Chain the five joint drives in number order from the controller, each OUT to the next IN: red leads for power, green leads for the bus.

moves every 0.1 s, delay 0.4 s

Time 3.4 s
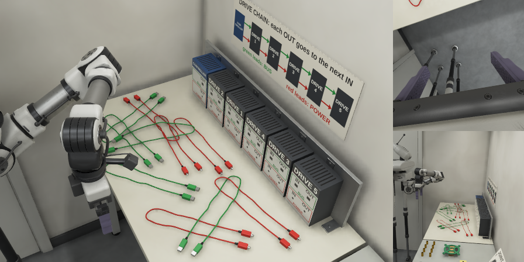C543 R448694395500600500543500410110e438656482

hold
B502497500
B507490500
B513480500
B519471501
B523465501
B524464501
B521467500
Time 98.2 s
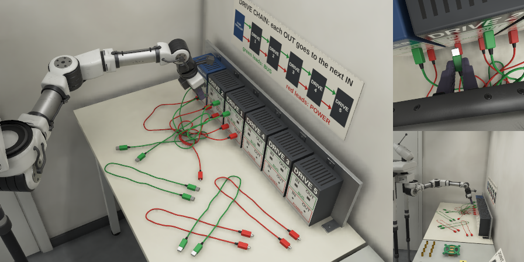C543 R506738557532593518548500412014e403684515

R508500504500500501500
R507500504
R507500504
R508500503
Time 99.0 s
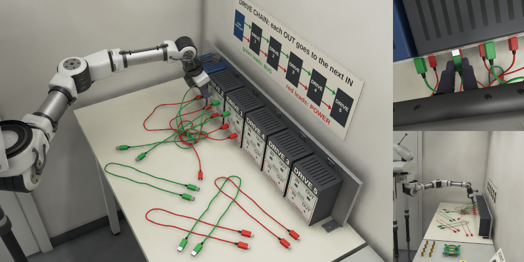C543 R510738559530594516547500412014e410684514

R507501503
hold
hold
R503501501
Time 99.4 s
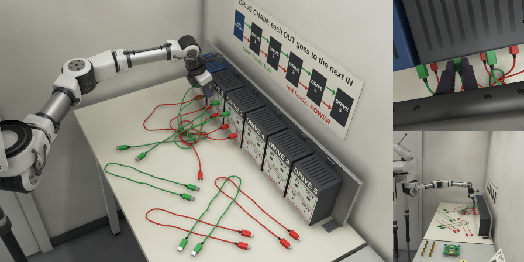C543 R512738560529595516547501412014e414685513

R499500499
hold
R499500499
hold
hold
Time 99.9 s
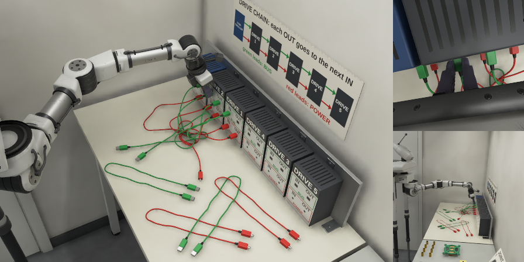C543 R512738560528595516547501412014e414685513

R500500499
R501500500500500500513
hold
hold
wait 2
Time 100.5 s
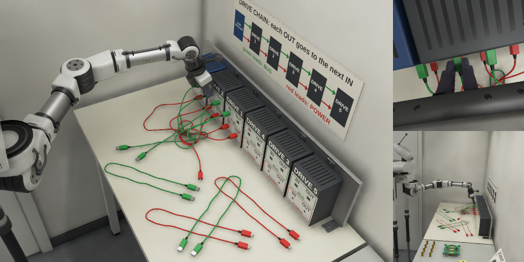C543 R512738560530594517547501412014e412685513

hold
hold
hold
hold
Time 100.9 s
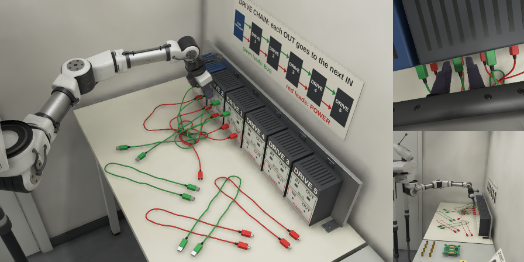C543 R512738560530594517547501412027e412685513

R496493498
R491487494500501500500
R488481487500506500500e482489503
R488482479500513499500e476489503
R491487469500523498500e476495504
R493493462501532498517e476504504
R496496456501537497500e481510504
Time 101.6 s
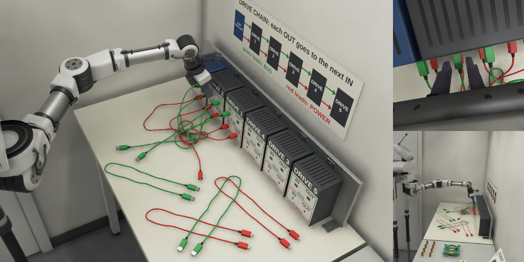C543 R510736559530594517547501412027e410684514

R497499454500539497500e486513503
R498501453499540497500e492516502
R498503453499541497500e500519502
R498505452498541497500e505518501
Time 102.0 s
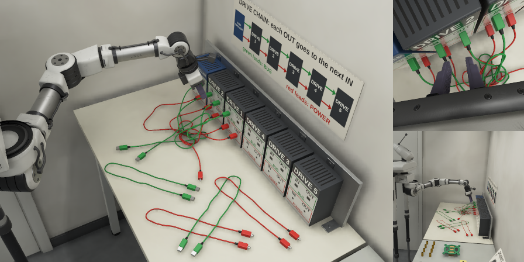C543 R507730548536593508520501402027e401682515

R498506452498541497500e509517500
R498510453498540498500e514518499
R498514454497539498500e518518498
R498523454497539499500e521521496
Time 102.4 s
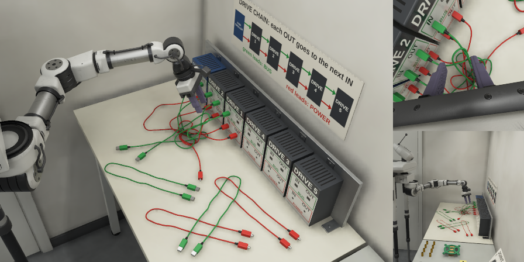C543 R506730529538591487466501406044e397688516

R498530455497538499500e523522495
R498535458497536499500e525521494
R498536463498532499500
R498529471498525500500
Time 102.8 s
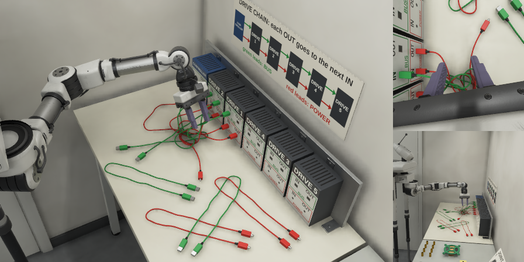C543 R505734510528589465421500439044e401695516

R498523479499518500500
R499513489499510500500
hold
hold
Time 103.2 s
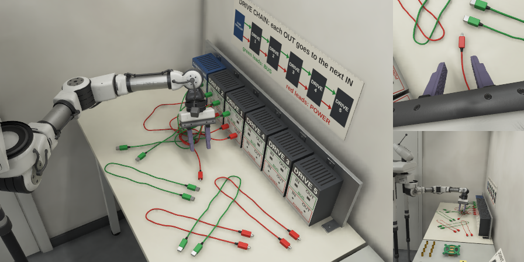C543 R505747493508587452401500484044e411703514

R500500500
hold
R500502498500500500483
R500505495
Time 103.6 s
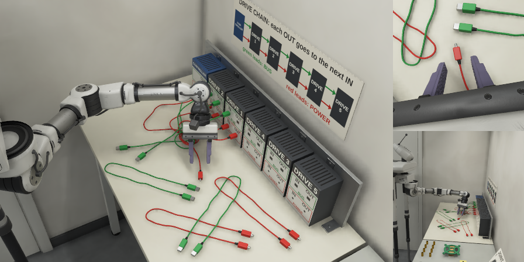C543 R504753487499586450400500502044e415707512

R501509492
R501512490
R501514491e501503499
R500513493e501503499
R500511495500501500500
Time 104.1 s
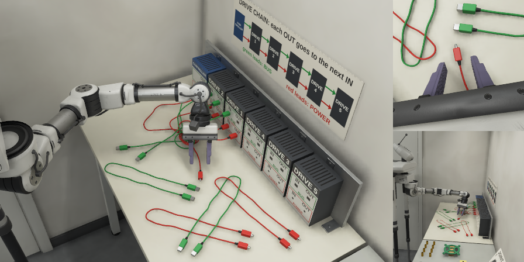C543 R504753487499587450400500502039e415708512

R500509497
R500506498
hold
hold
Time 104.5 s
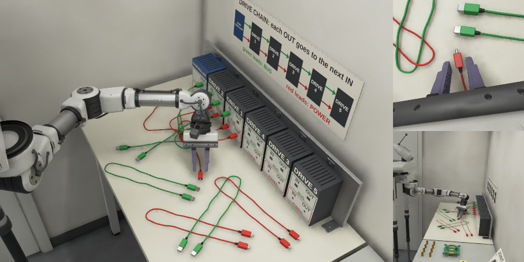C543 R505759483499586450400500502027e415709511

hold
R500500500500500500473
hold
hold
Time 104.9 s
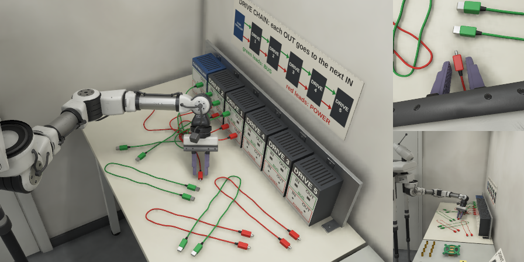C543 R505761482499586450400500502027e415711511

hold
hold
hold
R500495500
R500487500500499500500
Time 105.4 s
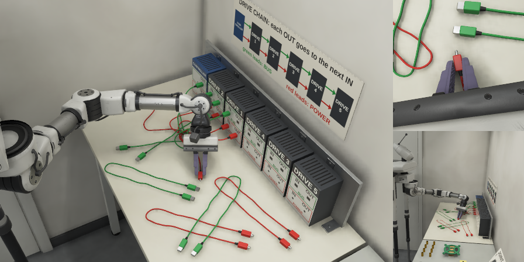C543 R505761482499586450400500502014e415711511

R503477499500495500500
R507469498500488500500e497484504
R513468496500480500500
R519474494500471500500
R523485492499464500500e489492504
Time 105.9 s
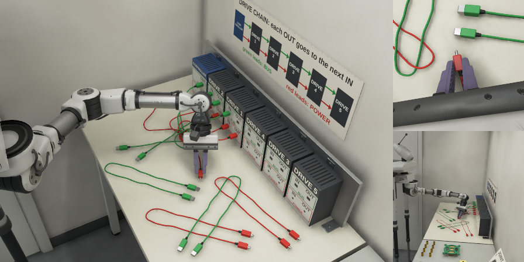C543 R505758482499587450400500501014e415710511

R525494492499461500500
R525500492499460500500
R526501492499460500500
R526501492499460500500e504486500
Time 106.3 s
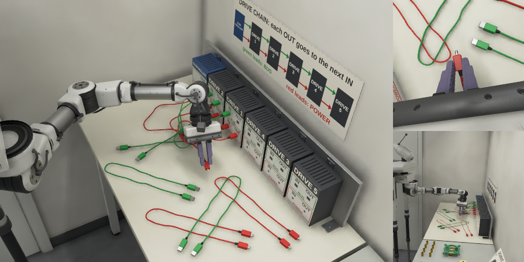C543 R509748481512587452403500476014e413705513

R526501491499460500500e509480499
R525502490500460500500
R525502490500460500500
R526502491499460500500
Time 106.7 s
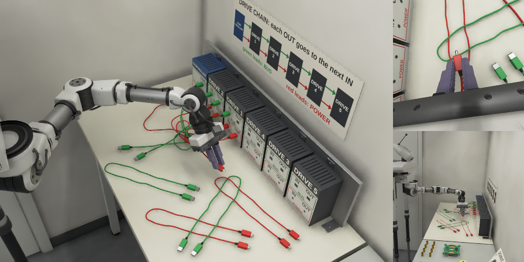C543 R521747477537587467435500424014e411702514

R526502492499459500500
R525503492499461500500e542491481
R525503494500464500500e543493478
R525506498500471500500e540497477
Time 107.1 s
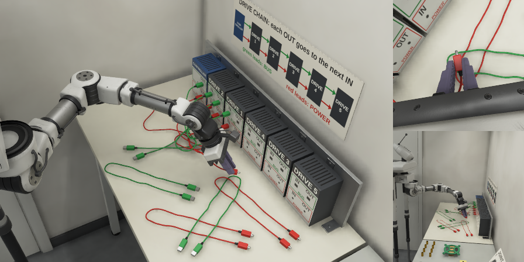C543 R531747474549587492484500401014e417695512

R525509503500480500500e532504480
R523510507500489500500e521507486
R518509508e513507491
R512507506e507504495
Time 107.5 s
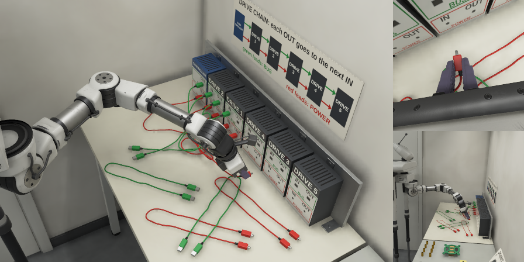C543 R542748472547587517535500406014e433691505

Re503503498
hold
R500500500
hold
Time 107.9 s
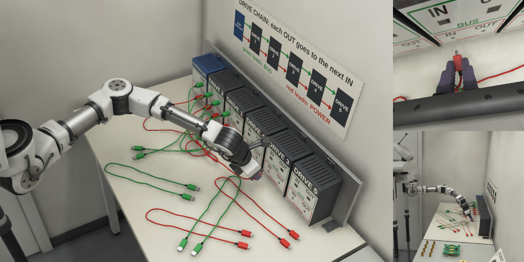C543 R550752474544587524548500412014e443693499

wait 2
R505499503500500501500
R510499506
R511499506500499501500
R508500505
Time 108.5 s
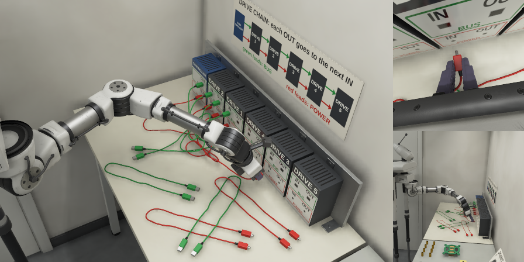C543 R551753475544587524547500412014e444694499

R507500504
R506500503
R508501503
R509501504e505498497
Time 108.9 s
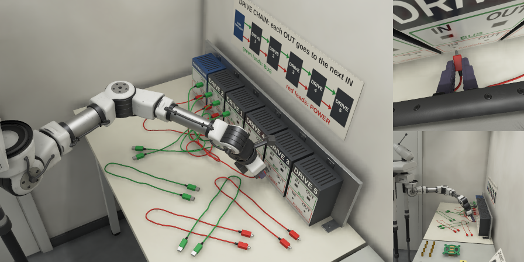C543 R554753476543587524548501412014e446694497

R510501505
R511501506
hold
hold
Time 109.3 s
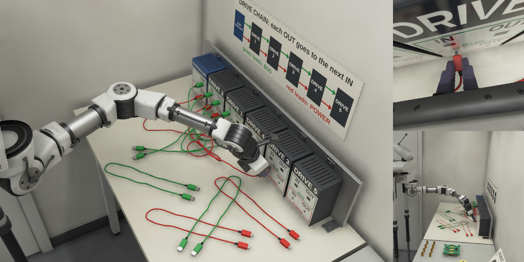C543 R555752477542588524548501412014e447694496

R503501501
R499501500
R498500499
hold
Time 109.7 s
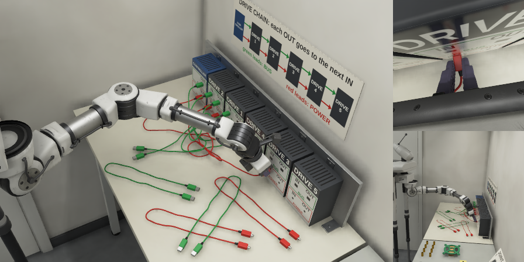C543 R557752478541588524548501412014e449694495

hold
R500500500
R501500500500500501513
hold
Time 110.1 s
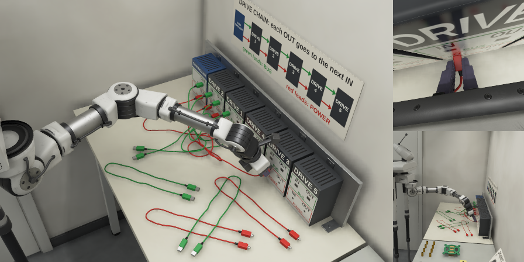C543 R557752478543587524548501412014e448694496

hold
hold
hold
hold
hold
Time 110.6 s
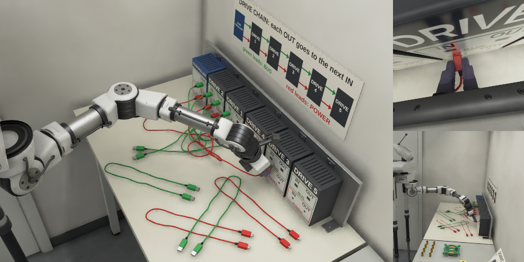C543 R557752478542587524548501412014e448694495

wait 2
R496494498
R492487494500501500500
R491482487500506499500
R494483478500513499500e495488504
R502489466500523500500
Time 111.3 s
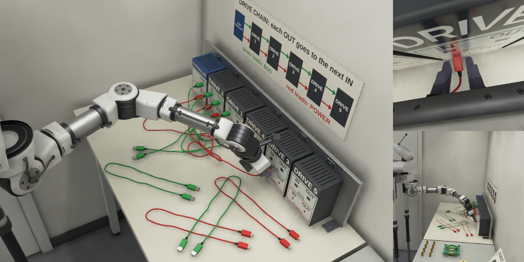C543 R557752478542587524548501412027e448694495

R510495456500532500517
R516500449500537500500
R517502448500539499500e515511488
R517502447500540499500
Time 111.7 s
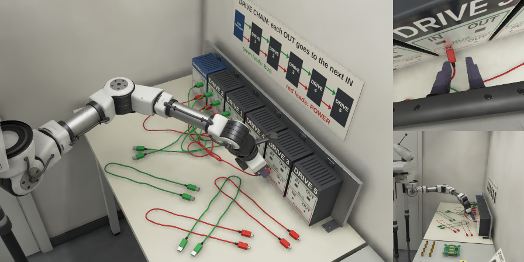C543 R554747473545587521541501409027e446691497

R517502449500540499500
R516508451499537499500
R515512457499533499500e522515474
R511516467500526500500
